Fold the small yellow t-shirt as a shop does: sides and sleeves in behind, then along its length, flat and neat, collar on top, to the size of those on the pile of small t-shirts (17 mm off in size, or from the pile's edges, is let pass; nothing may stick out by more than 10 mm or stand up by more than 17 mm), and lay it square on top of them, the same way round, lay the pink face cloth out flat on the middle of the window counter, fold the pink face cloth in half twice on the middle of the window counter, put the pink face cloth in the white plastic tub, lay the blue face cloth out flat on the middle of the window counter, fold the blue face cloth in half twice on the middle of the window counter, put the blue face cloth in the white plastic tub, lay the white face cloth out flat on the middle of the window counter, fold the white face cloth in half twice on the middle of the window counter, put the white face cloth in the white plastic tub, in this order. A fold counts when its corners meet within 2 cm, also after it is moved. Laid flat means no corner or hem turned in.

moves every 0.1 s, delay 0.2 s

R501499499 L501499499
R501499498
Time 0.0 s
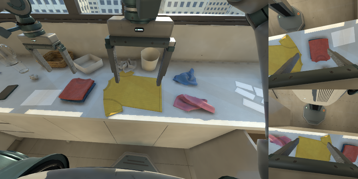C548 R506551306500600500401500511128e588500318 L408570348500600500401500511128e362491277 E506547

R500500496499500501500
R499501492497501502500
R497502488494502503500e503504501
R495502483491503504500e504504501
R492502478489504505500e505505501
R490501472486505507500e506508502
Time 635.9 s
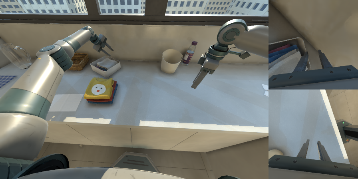C548 R591591341500600500442500419036e652535283 L449599463537578550553438557045e414550343 E506548

hold
hold
hold
R500499499500500500504 L501494490499497500503
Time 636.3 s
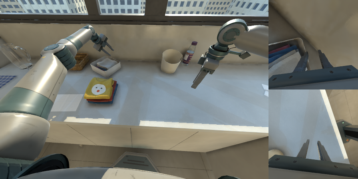C548 R591591341500600500442500419036e652535283 L449599463536579550554439557045e419549344 E506548

R499499499500500500509 L501489481497495500505
L501484472495492500500e463485488
R499499498500500500506 L501483466494491500503
L503482462493490500500
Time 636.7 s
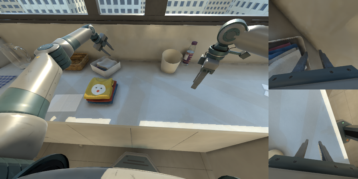C548 R591591341500600500442500419045e652535283 L449597460534580550552440561050e413548342 E506548

R500499499500500500507 L503482460493489500503
L504481457492488500500
R500499499500500500507 L504481455491487500505
R500499499 L505482452490487500500e484476488
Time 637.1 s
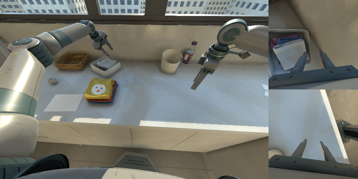C548 R591590341500600500442500419058e652535283 L450591448528583548544445571056e400541337 E506548

R500499499500500500508 L506484450490486500508
L507486448490485500500
R500499499500500500509 L507488447489484501509
L507489446488483501500
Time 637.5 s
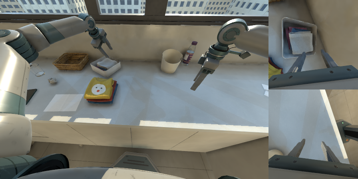C548 R591590341500600500442500419073e652535284 L452586432521588543532453582069e392533332 E506548

R500499499501500500508 L508490445488483501509e497480493
L509491444488483500500
R499499499500500500508 L509491444488483500509
L510491445488483500500
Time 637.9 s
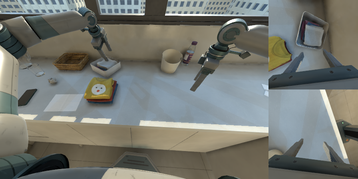C548 R591590341500600500442500419090e652535283 L454583415512593535515464592087e388526329 E506548

R499499499500500500508 L510492446488483501508
L510493447488483500500e504486498
R500499499500500500507 L510494448488484500508e504487498
L510494450489485500500e505486498
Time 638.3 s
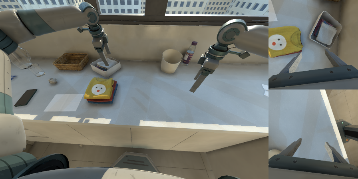C548 R591591341500600500442500419106e652535284 L457580397506597525496476597104e387521326 E506548

R499499499500500500506 L510495452489486501506e506490500
L510495456490486500500e505492500
R500499499501500499505 L510497459491487500506e505494501
L509497462492488500500
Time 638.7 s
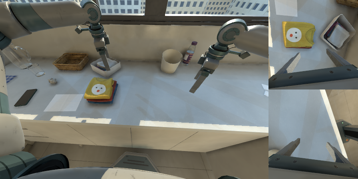C548 R591590341500600500442499419119e652535284 L460579380502599513478487597118e387516325 E506548

R500499499500500500504 L508498465492489500504
L507498468493490500500
L506499473494492500500
L504499481496495500500
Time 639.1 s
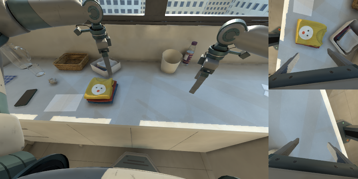C548 R591591341500600500442500419128e652535284 L464578368501600505465496593128e388514324 E506548

hold
hold
hold
hold
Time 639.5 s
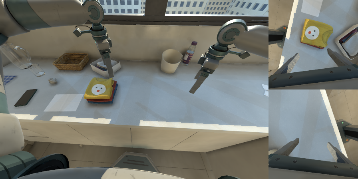C548 R591591342500600500441500419128e652535284 L465578362500600500459500591128e388513324 E506548

hold
hold
hold
hold
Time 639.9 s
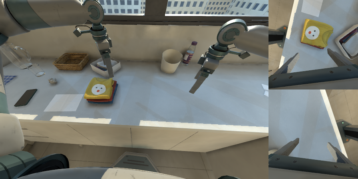C548 R591591341500600500441500419128e652535284 L465578362500600500459500591128e388513324 E506548

hold
hold
hold
hold
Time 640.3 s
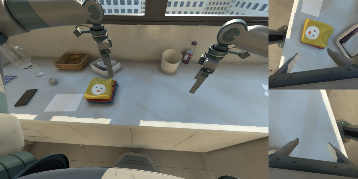C548 R591591341500600500441500419128e652535284 L465578362500600500459500591128e388513324 E506548

done
